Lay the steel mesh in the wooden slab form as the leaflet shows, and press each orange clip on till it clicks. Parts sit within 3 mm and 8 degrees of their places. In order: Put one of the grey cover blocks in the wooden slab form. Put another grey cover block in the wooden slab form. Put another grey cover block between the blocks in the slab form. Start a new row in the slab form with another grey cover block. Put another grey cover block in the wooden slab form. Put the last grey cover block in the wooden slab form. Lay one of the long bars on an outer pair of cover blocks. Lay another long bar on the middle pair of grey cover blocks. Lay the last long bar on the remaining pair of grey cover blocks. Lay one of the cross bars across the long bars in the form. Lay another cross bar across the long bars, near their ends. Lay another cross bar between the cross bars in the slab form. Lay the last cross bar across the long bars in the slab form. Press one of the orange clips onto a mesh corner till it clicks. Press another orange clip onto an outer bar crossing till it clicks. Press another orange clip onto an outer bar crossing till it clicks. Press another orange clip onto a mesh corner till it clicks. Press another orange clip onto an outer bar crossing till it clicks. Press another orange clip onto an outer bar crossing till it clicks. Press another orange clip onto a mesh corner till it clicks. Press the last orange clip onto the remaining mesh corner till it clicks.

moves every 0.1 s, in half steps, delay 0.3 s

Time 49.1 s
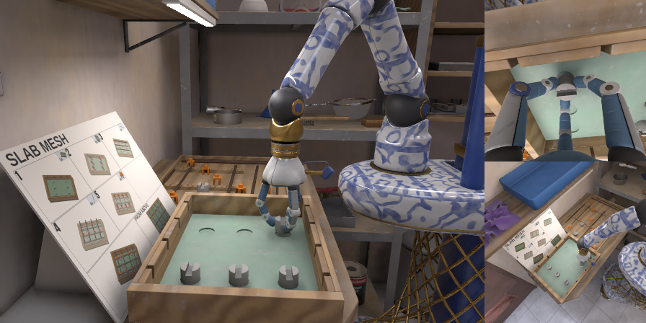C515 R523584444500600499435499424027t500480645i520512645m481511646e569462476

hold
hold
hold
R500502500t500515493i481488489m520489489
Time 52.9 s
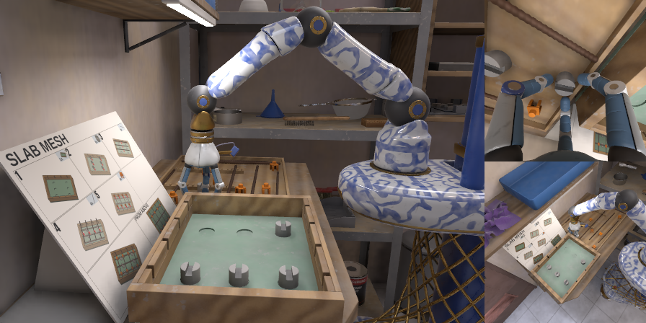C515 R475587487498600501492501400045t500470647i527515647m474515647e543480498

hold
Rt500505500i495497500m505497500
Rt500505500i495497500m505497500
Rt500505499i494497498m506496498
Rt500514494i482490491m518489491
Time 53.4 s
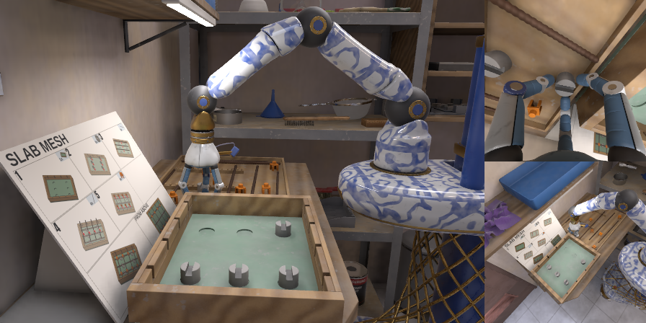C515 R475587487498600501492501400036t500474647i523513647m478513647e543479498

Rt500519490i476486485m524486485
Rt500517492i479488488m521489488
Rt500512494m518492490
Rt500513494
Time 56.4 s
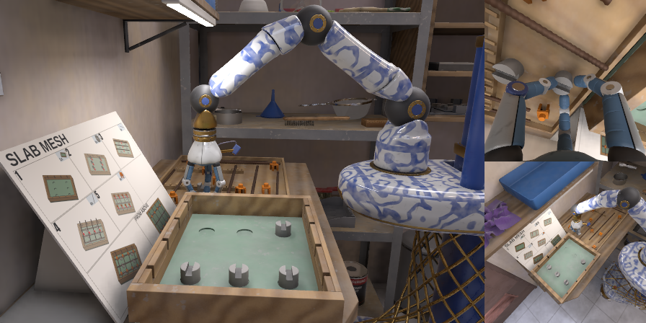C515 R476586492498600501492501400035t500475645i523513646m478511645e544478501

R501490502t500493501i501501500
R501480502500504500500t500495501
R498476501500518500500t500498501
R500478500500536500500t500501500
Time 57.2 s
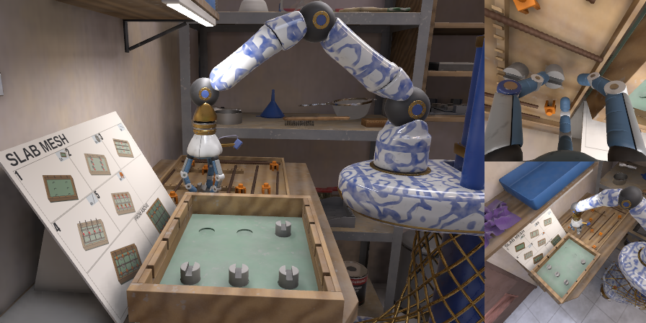C515 R476581492498600501470501405048t500464647i526515646m474515646e546476499

Rt500504500
hold
hold
hold
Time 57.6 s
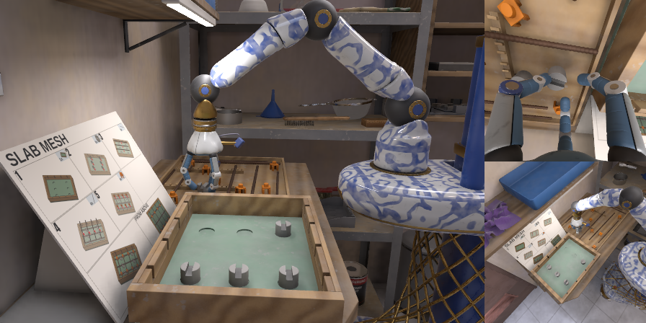C515 R476580493498600501459500409045t500469647i526515646m474515646e546475499

Rt500512499
Rt500514502
hold
hold
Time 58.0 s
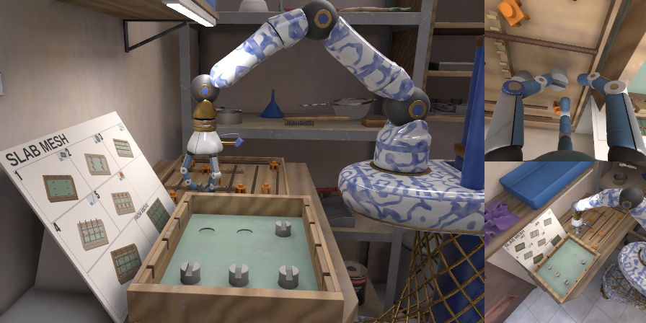C515 R476580493498600501459500409043t500472647i526515646m474515646e546475499

Rt500502500
hold
hold
hold
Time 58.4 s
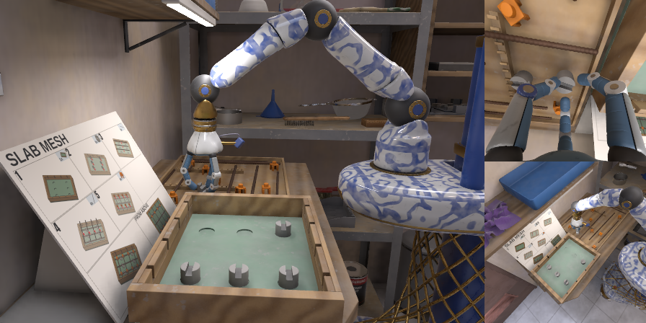C515 R476580493498600501459500409035t500483649i526515646m474515646e546475499

hold
Rt500524489
Rt500525488
Rt500521490
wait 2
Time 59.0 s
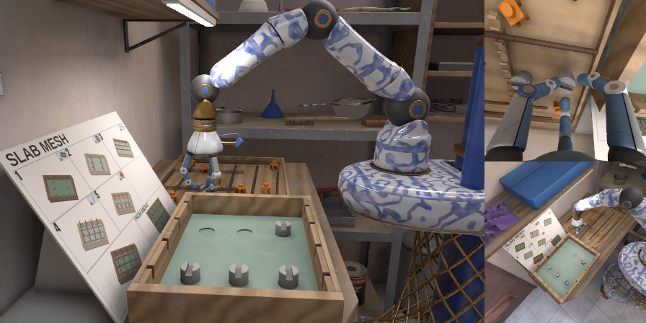C515 R476580493498600501459500409028t500494645i526515646m474515646e546475499

hold
hold
hold
hold
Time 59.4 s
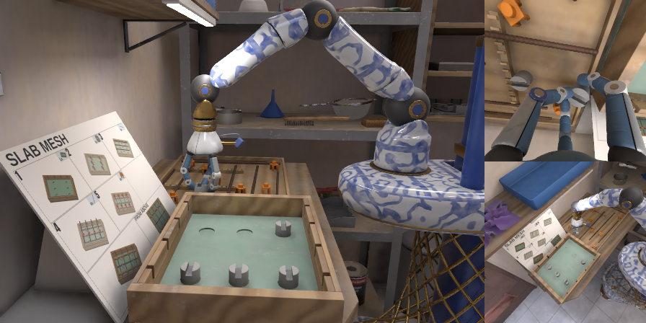C515 R476580493498600501459500409029t500508638i526515646m474515646e546475499

hold
Rt500489509
Rt500472513
Rt500476510
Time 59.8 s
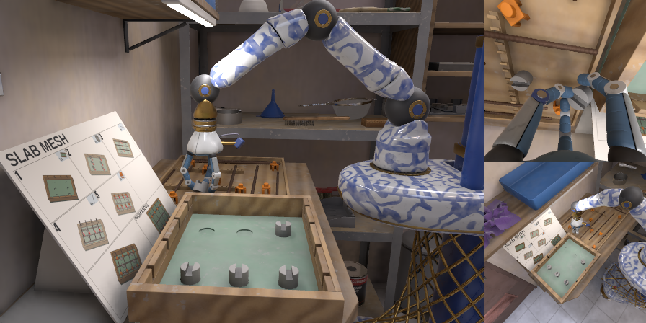C515 R476580493498600501459501409029t500507638i526515646m474515646e546475499

Rt500484503
Rt500488500
Rt500498498
Rt500507498
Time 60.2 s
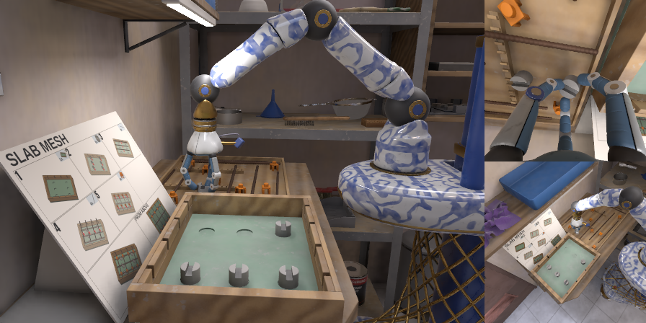C515 R476580493498600501459500409035t500483650i526515646m474515646e546475499

Rt500514498
hold
hold
hold
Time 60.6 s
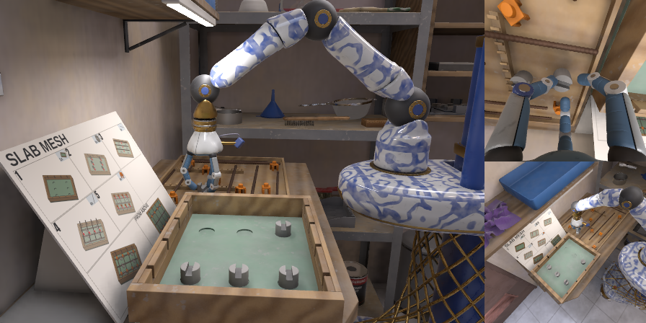C515 R476580493498600501459500409036t500482649i526515646m474515646e546475499

hold
hold
R499502503507500496500
R499504506515500491500
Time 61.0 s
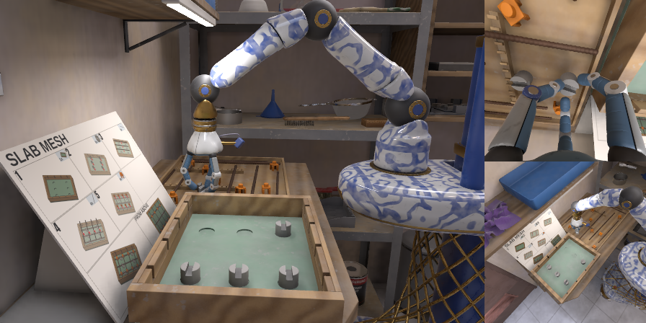C515 R476580493498600501459500409030t500490648i526515646m474515646e546475499

R497506507520498490500
R496506509523498491500
R498504508522498489500
R498506508520498490500
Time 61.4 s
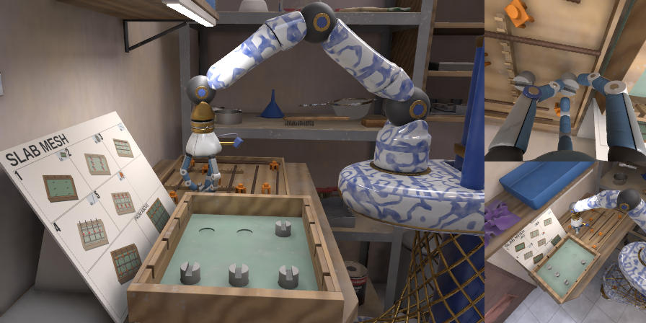C515 R476581494503599510460510409030t500490648i526515646m474515646e544478495

R497514511513500494500
R497520514
R497522511502500499500
R499518506
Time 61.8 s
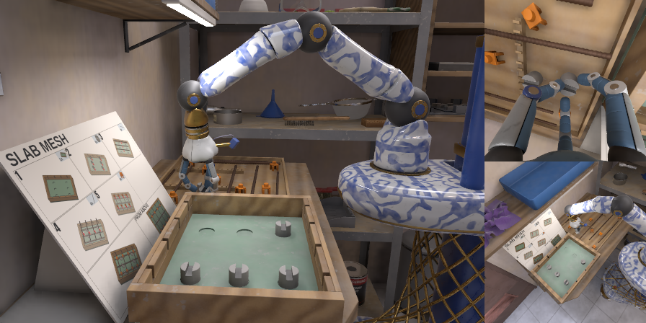C515 R476583497509597523461524411030t500490648i526515646m474515646e541484491

R500512500
R502506499
hold
hold
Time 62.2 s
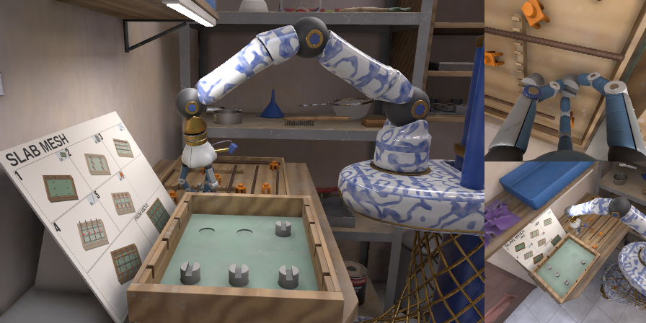C515 R475586498509597524462525411030t500491648i526515646m474515646e540486491

Ri492495500m509495500
Ri491495502m509495502
Ri491495502m509495502
Ri491495501m509495501
Ri491496501m509496501
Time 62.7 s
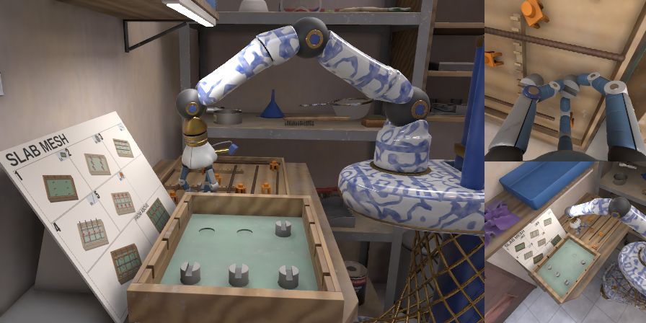C515 R475586498509597524462525411026t500491648i524514647m477513646e540486491

Ri490496501m510497501
Ri488497500m511497500
Ri486496498m514496497
hold
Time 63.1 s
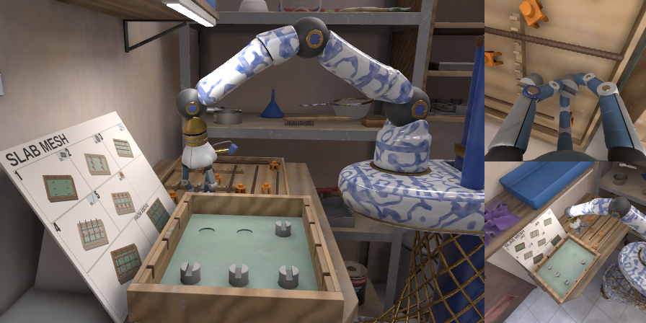C515 R475586498509597523462525411024t500489648i524513651m480510651e540486491

hold
Rt500491500
Rt500489498
Rt500489498
Rt500489497m513499496
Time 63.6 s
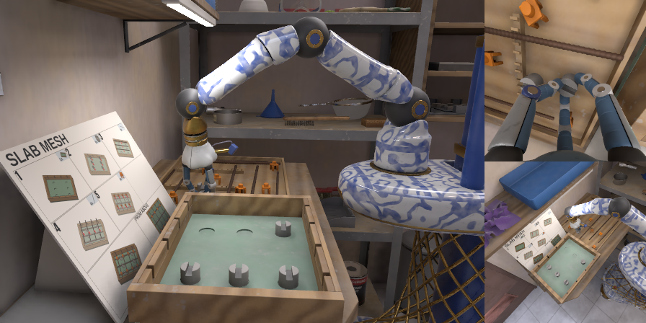C515 R475586498509597523462525411024t500487649i523512653m480509653e540486491

Rt500489496i492496498m509498497
Rt500488496i497496500m505496499
Rt500486497i494498499m507497498
Rt500490501
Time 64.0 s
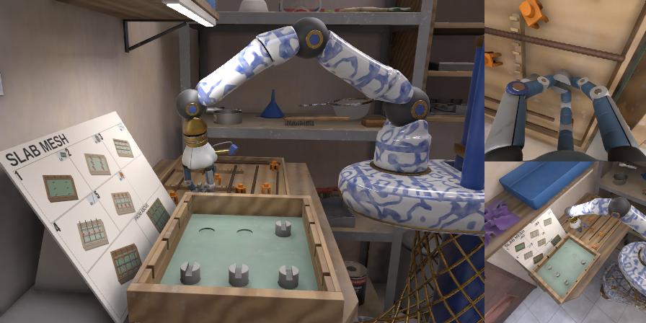C515 R475587498509597523462525411021t500471646i512510651m492508650e540486491

Rt500497504
hold
hold
hold
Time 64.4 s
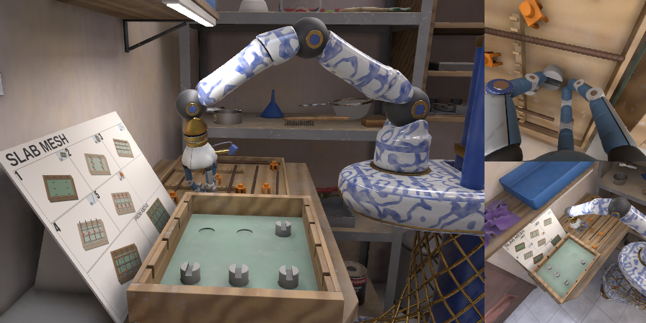C515 R475587498509597523462525411024t500458646i509508651m496506649e540486491

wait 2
R500500500492500502500
R500498500484500505500
R499496503478500506500
R500496504475500508500
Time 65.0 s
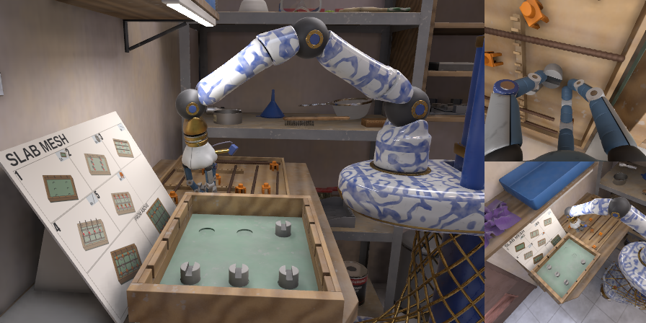C515 R475586498509597523462525411024t500459647i509508651m496506649e540486491

R499496503476500507500
R499498503478500506500
R501500502482500504500
R500498504482500504500
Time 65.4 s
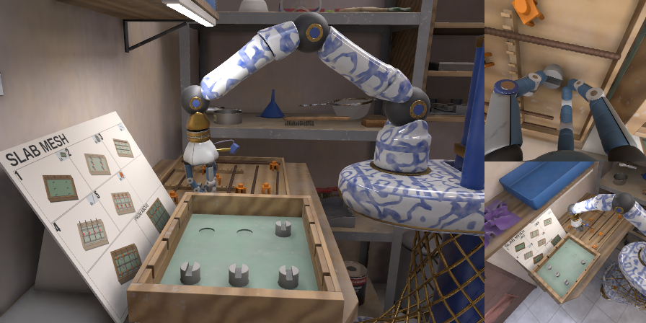C515 R475586498504600508461509408024t500460647i509508651m496506649e542481499

R500496504477500505500
R501494506472500508500
R502492508466500509500
R502490508464500510500
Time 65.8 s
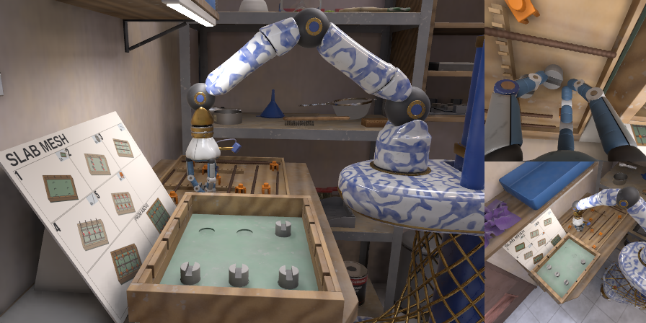C515 R475585498501600493461493408023t500460647i509508651m496506649e543479506

R501490509464500510500
R501492509466500509500
R500492507469500510500
R501492506472500508500
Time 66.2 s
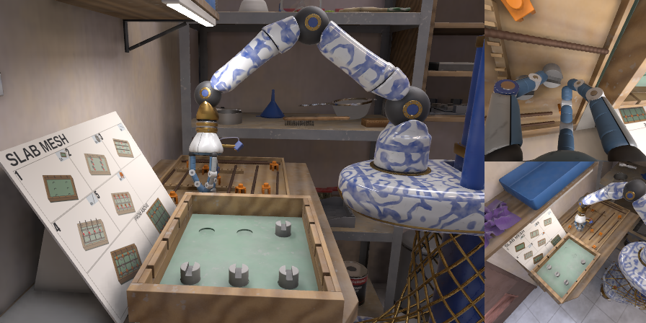C515 R476583499495596473462473412024t500459647i509508651m496506649e546477520

R501494506480500505500
R500496504488500503500
R501498502494500501500
hold
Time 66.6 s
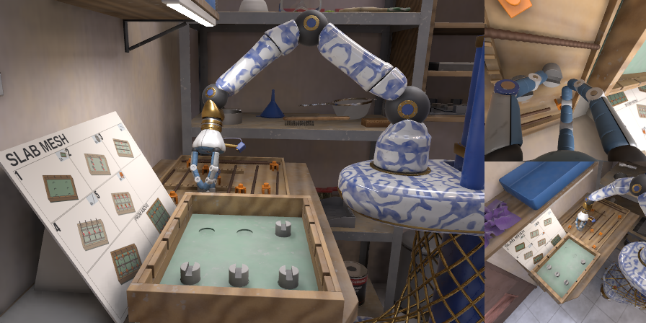C515 R476582500490588454464454419024t500460648i509508651m496506649e548478531

hold
hold
hold
R500500496511500495500
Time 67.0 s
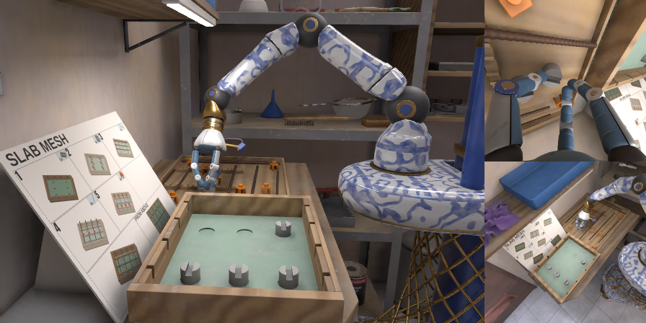C515 R476582500489587451464451421024t500460648i509508651m496506649e548479532

R499502491524500493500
R499506487531500493500
R498508489535500492500
R498510492534500491500
R498512492533500492500
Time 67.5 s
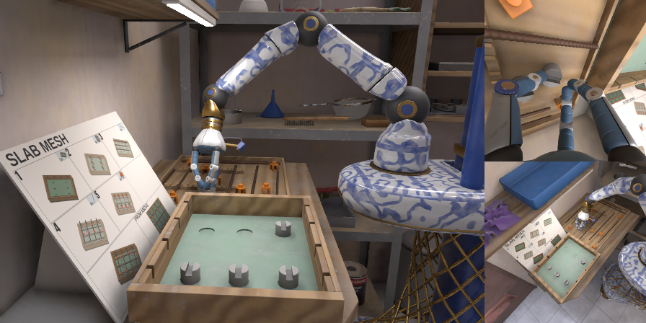C515 R476582499492592463463463415024t500460648i509508651m496506649e547477525

R499512494525500494500
R500512496
R500510500500500500500
R499508503492500502500
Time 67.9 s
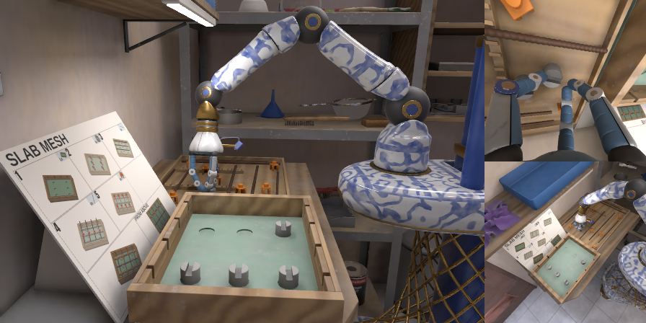C515 R475584498497598482462482410023t500461647i509508651m496506649e545477512

R500504504480500505500
R501500506471500506500
R501500509466500509500
R500498507464500510500
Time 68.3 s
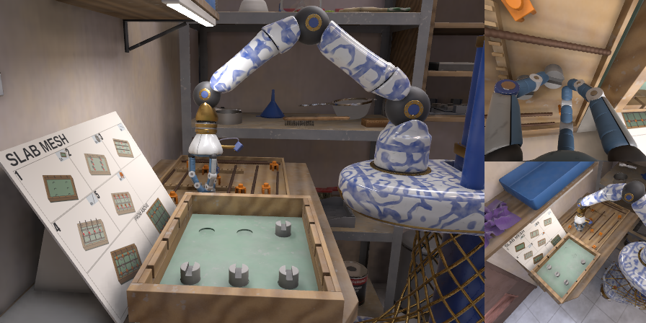C515 R476584499496598480461480410022t500462647i509508651m496506649e545477514

R500498507466500509500e510512566
R500498507467500508500
R499498506476500507500
R499500503484500505500
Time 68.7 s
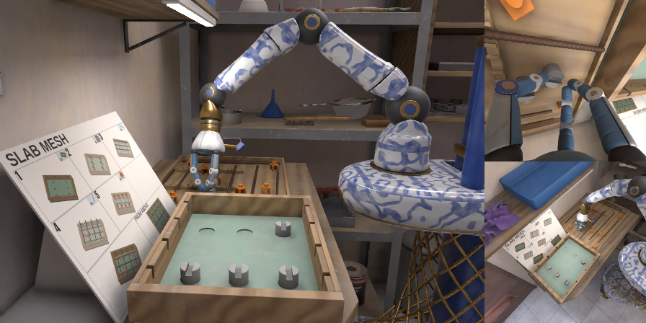C515 R476583500492592461463461416021t500463646i509508651m496506649e547478527

R500500500490500504500
R500502500t500496502
hold
hold
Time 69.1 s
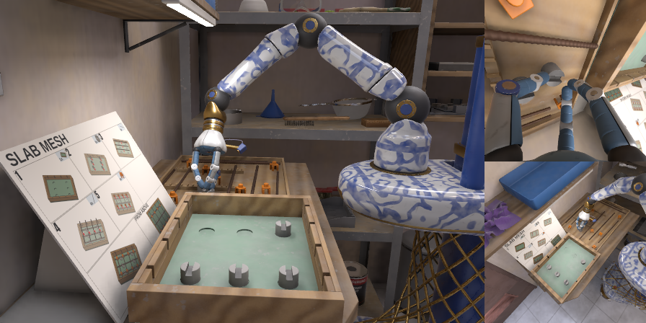C515 R476582500488585449464449422021t500463647i509508651m496506649e548479533

R501502502490500504500t500496502
R501500506482500504500
R502498511475500506500t500496502
R501496509475500506500
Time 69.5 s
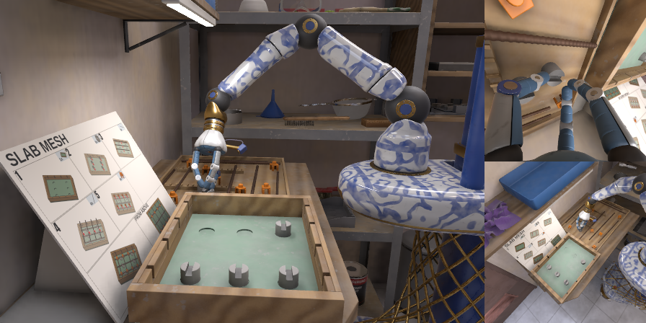C515 R476582500488585449465448422022t500463648i509508651m496506649e549480535

R502494508481500507500
R501494506487500506500
R500492504
R502490503
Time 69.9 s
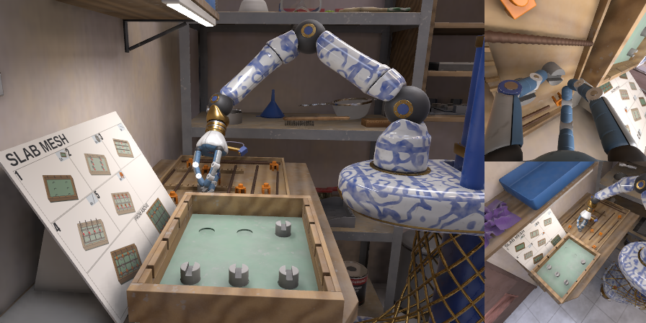C515 R476581502485576436466436431024t500459650i509508651m496506649e550484544

R502488503502500499500
R502488503
R499492503502500499500
hold
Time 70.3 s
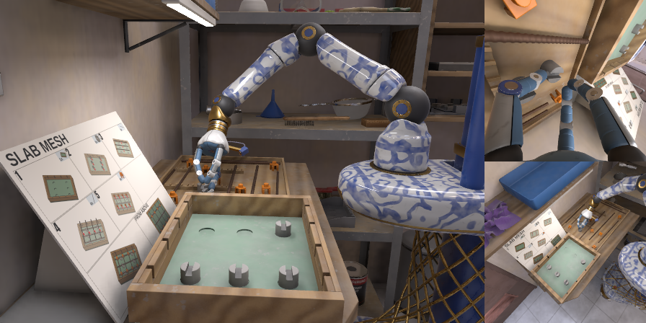C515 R477580503484573434468432434024t500459650i509508651m496506649e551484545

hold
hold
hold
R501500494517506490500t500520497i506501496m492503498
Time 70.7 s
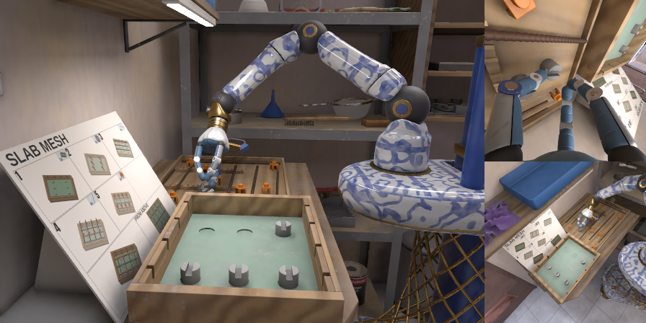C515 R477578503484574434467433433024t500459650i509508651m496506649e551483545

R502500492533512482500t500517497i513504496m483507498
R502500487543516478500t500508497i517507496m479509498
R501500490545518477500m483508500
R500500493546518479500
R499500491546518483500t500498500i504502500
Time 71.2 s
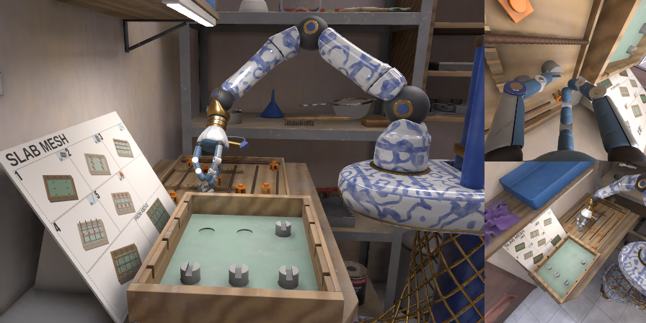C515 R477579502487583446459446426023t500474647i515509647m487509647e550477534

R500502493547520485500
R500502493545520486500
R499506494539518490500
R499510494529514494500
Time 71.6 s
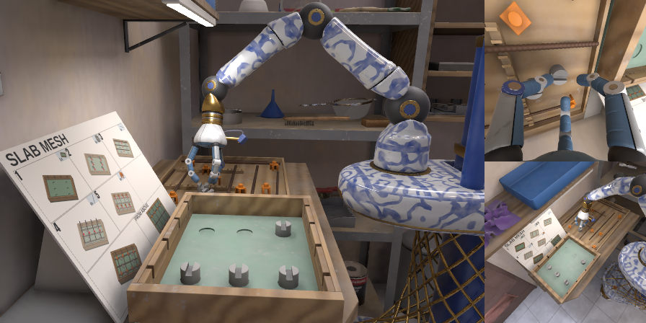C515 R477579502494597476443477421044t500470647i526515646m474515647e548473514

R500506496517508497500
hold
R501500502
hold
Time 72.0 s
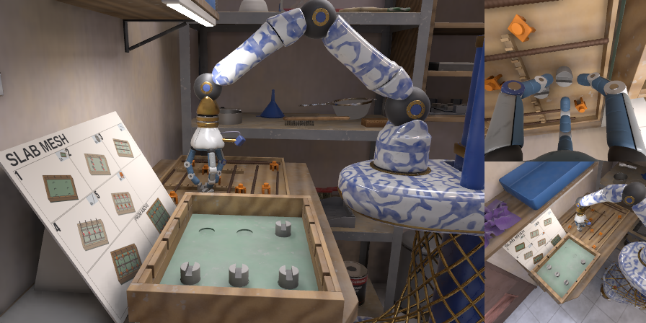C515 R477580501498600499434498425044t500470647i526515646m474515647e547474503

hold
hold
hold
R502502499
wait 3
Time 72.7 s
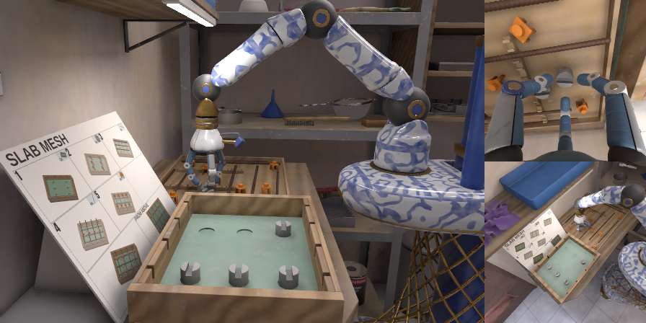C515 R477580501499600501433500425044t500470647i526515646m474515647e547474502

R498514501
R498530501502498499500
R498538501
R500532500500500500500
R501520502
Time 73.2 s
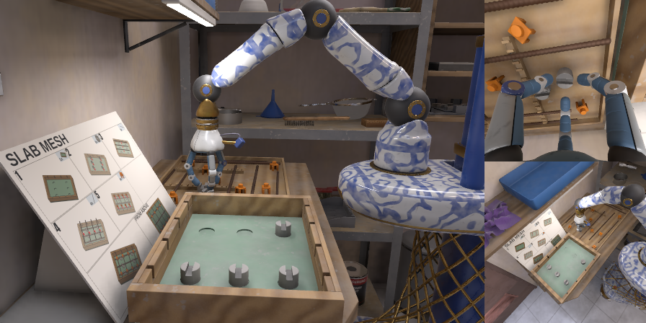C515 R477582501499600501433500425044t500470647i526515646m474515647e545476502

hold
hold
hold
Rt500505500i496498500m505497500
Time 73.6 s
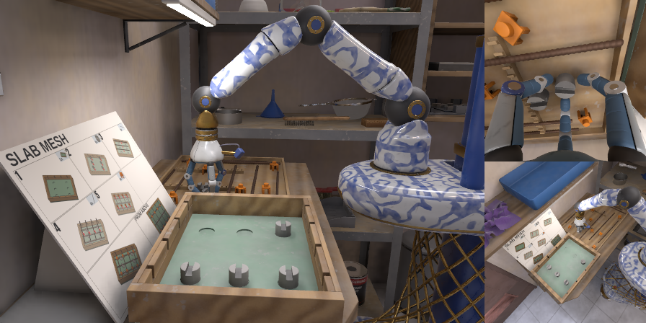C515 R477588502499600501434500425044t500470647i526515646m474515647e544478502

hold
Rt500505500i496498500
Rt500505500i496498500m505497500
Rt500504500i496498500
Rt500503499i497498499m504497498
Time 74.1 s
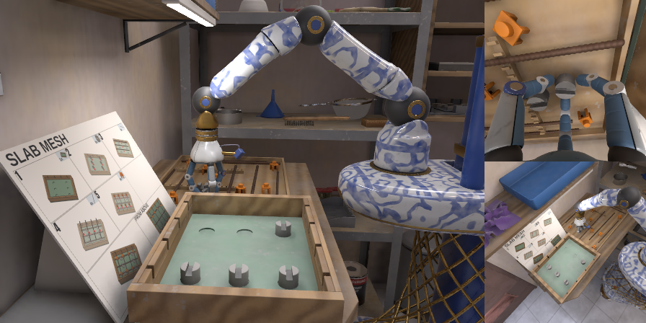C515 R477588502499600501434500425036t500474647i523514646m478513647e544478502

Rt500510495i487492494m513492493
Rt500517491i479487488m521487487
Rt500517492
Rt500518492i478487487m522487487
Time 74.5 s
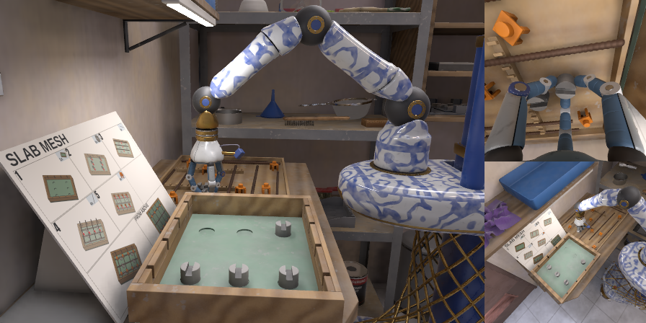C515 R477588502499600501434500425031t500477647i521512647m481511647e544478502

Rt500520490i475485485m525486485
Rt500521490i475484484m526486484
Rt500521489i474484483
R502490499
